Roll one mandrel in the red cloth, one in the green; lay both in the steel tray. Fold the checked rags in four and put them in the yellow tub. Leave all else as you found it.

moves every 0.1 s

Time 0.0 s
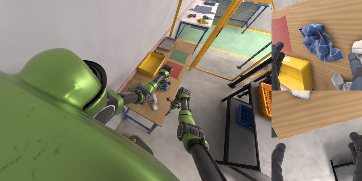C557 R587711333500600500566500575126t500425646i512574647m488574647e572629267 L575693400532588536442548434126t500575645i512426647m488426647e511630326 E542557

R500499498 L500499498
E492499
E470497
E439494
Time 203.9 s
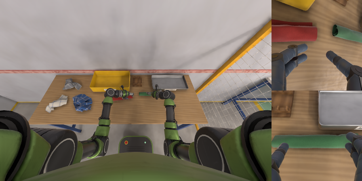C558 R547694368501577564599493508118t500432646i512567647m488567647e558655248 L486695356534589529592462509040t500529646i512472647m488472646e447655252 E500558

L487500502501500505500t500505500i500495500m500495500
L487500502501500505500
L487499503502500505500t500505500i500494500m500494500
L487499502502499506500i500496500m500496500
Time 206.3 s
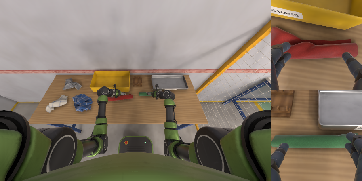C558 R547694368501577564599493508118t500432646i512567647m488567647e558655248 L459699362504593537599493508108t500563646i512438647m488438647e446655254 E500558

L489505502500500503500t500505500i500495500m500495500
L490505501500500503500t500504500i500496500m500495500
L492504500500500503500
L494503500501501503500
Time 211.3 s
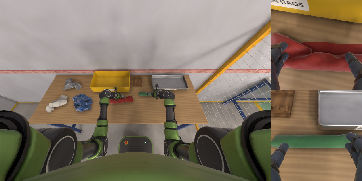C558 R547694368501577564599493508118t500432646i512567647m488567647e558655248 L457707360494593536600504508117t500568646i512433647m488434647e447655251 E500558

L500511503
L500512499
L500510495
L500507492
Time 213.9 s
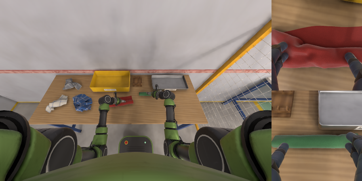C558 R547694368501577564599493508118t500432646i512567647m488567647e558655248 L457709348494593536600504507118t500568645i512433647m488433646e447655240 E500558

L500494499
L500491500
L500490501500499500500
L500493505500498500500
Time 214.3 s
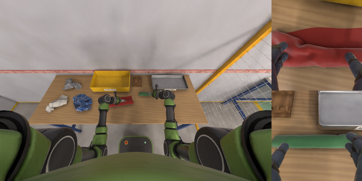C558 R547694368501577564599493508118t500432646i512567647m488567647e558655248 L457707348494593536600504508118t500568645i512433647m488433646e447655240 E500558

L501497508500497500500
L501503508
L500507505
L500509502
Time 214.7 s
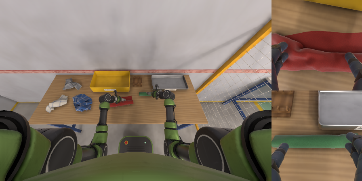C558 R547694368501577564599493508118t500432646i512567647m488567647e558655248 L457707351493593536599504510118t500568645i512433647m488433646e447655242 E500558

L500509499
L500509495
L500507492
L500503491
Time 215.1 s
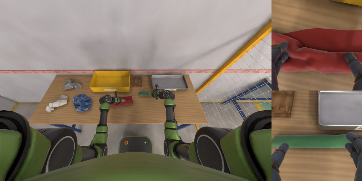C558 R547694368501577564599493508118t500432646i512567647m488567647e558655248 L457710350493593536599504510118t500568645i512433647m488433646e447655242 E500558

L500500491
L501498491
L501498491
L501498491
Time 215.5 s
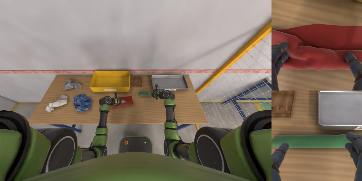C558 R547694368501577564599493508118t500432646i512567647m488567647e558655248 L458710347493593536599504510118t500568645i512433647m488433646e447655239 E500558

L500497491m500500501
L500497491
L501498491
L501498491
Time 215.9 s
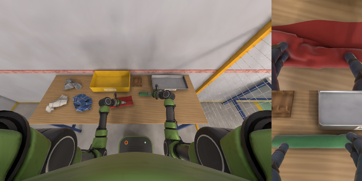C558 R547694368501577564599493508118t500432646i512567647m488567647e558655248 L458709344493593536599504510118t500568645i512433647m488433647e447654236 E500558

L501498491
L500499491
L501500490m500500499
L501500490
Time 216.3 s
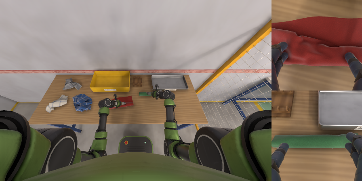C558 R547694368501577564599493508118t500432646i512567647m488567647e558655248 L458709342493593536599504510118t500568645i512433647m488433647e448654233 E500558

L501500491
L500500494m500501500
hold
hold
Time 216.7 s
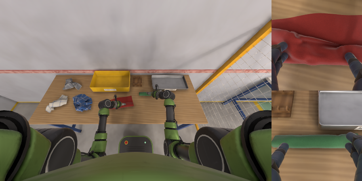C558 R547694368501577564599493508118t500432646i512567647m488567647e558655248 L458709340493593536599504510118t500568645i512433647m488433646e448654232 E500558

Lt500501500m500501501
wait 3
Lt500499500
hold
hold
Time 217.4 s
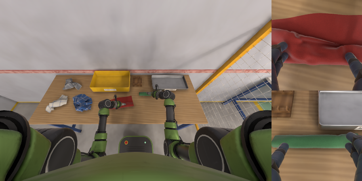C558 R547694368501577564599493508118t500432646i512567647m488567647e558655248 L458709340492593536599504510118t500568645i512433647m488433647e448654231 E500558

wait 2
L500497498
L500494499
L500491500
L499490503501500500500
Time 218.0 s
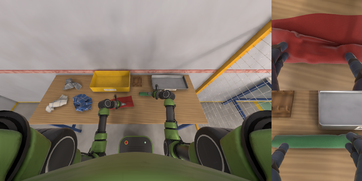C558 R547694368501577564599493508118t500432646i512567647m488567647e558655248 L458707340493593536599504510118t500568645i512433647m488433647e448654231 E500558

L499493508501501500500
L500497512
L500503511
L500507507m500499500
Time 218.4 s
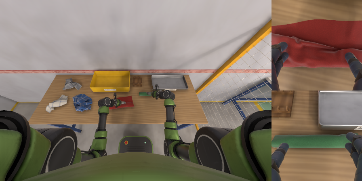C558 R547694368501577564599493508118t500432646i512567647m488567647e558655248 L458706343493593537599504509118t500568645i512433647m488434647e447654235 E500558

L500510502
L500510499
L500508495
L500507492
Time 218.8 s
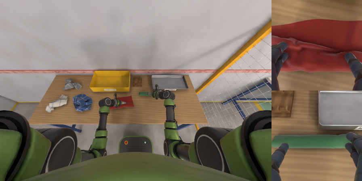C558 R547694368501577564599493508118t500432646i512567647m488567647e558655248 L458710344493593537599504509118t500568645i512433647m488432647e448654235 E500558

L500504491
L501500491
L501498491m500501500
L501497491
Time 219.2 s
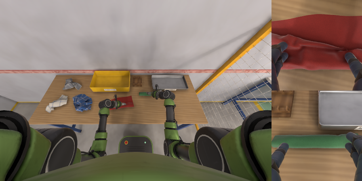C558 R547694368501577564599493508118t500432646i512567647m488567647e558655248 L458710341493593537599504509118t500568645i512433647m488432647e448654232 E500558

L500498491
L500498491
L500498491
L501498491
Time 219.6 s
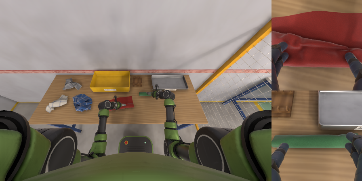C558 R547694368501577564599493508118t500432646i512567647m488567647e558655248 L458709338493593537599504509118t500568645i512433647m488433647e448654230 E500558

L501499490
L501499490
L500500490
L500500490
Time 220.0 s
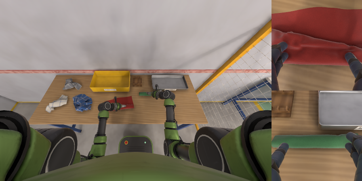C558 R547694368501577564599493508118t500432646i512567647m488567647e558655248 L459709336493593537599504509118t500568645i512433647m488433647e448653227 E500558

L500500490500501500500
L501501490
hold
L500502496
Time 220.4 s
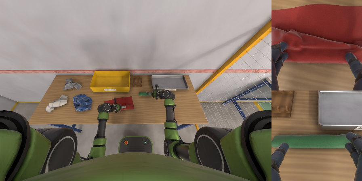C558 R547694368501577564599493508118t500432646i512567647m488567647e558655248 L459708333493593537600504509118t500568645i512433647m488433647e448652224 E500558

hold
Lt500499501m500501500
hold
hold
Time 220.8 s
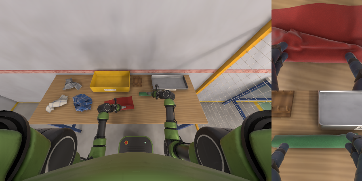C558 R547694369501577564599493508118t500432646i512567647m488567647e558655248 L459708333494593537600503509119t500568646i512433647m488433646e448652224 E500558

hold
hold
L500499499
L500496499
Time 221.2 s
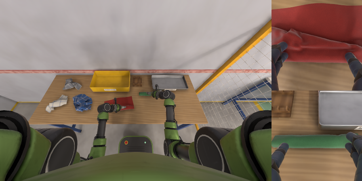C558 R547694369501577564599493508118t500432646i512567647m488567647e558655248 L459708333494593537600503509119t500568646i512433647m488433646e448652224 E500558

L499493500
L499491502500501500500
L499493507501503497500
L499496512501506495500t500501499
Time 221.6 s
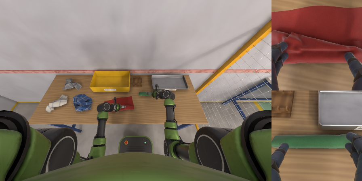C558 R547694368501577564599493508118t500432646i512567647m488567647e558655248 L459706333495593537600503507117t500568646i512433647m488433646e448653225 E500558

L499501511501505495500
L499505507500503497500
L499508502
L500509499
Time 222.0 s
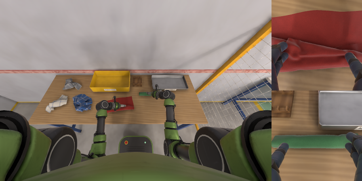C558 R547694368501577564599493508118t500432646i512567647m488567647e558655248 L459707336501593537600498503118t500568645i512433647m488433646e449653229 E500558

L500509496
L501508493500498502500
L501504491
L501501492500497503500
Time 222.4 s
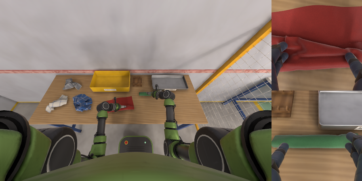C558 R547694368501577564599493508118t500432646i512567647m488567647e558655248 L459710335499593537600500504118t500569645i512433647m488433646e449653227 E500558

L500498492
L501498492500497502500
L501498491500497502500t500499501
L501499492500497502500
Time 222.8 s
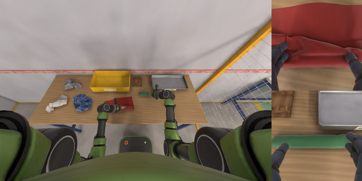C558 R547694368501577564599493508118t500432646i512567647m488567647e558655248 L459709332496593537600502507119t500569645i512433647m488433646e448652224 E500558

L501499491500497502500
L501500491499497501500m500500501
L501500491499497501500t500498500
L500500491499496501500
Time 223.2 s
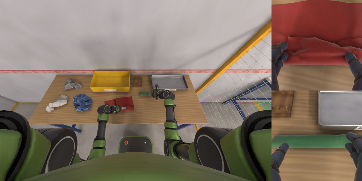C558 R547694368501577564599493508118t500432646i512567647m488567647e558655248 L459709330493593536599503511119t500568646i512433647m488433647e448652221 E500558

L500500492500496501500
L501500491500496501500
L501500491500496501500m500501500
L501501491
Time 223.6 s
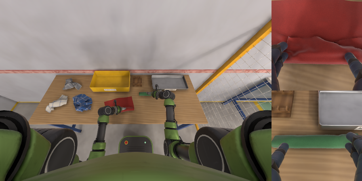C558 R547694368501577564599493508118t500432646i512567647m488567647e558655248 L459708327491593536599504516118t500568645i512433647m488432647e447651218 E500558

L500502493500498500500
hold
Lt500499501m500501500
L500502499
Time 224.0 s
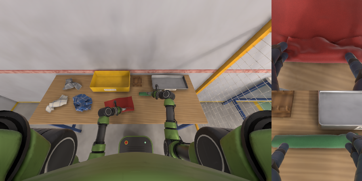C558 R547694369501577564599493508118t500432646i512567647m488567647e558655248 L460708326490593536598504517118t500568645i512433647m488433647e447650217 E500558

hold
Lm500501500
L500500499
L500497499
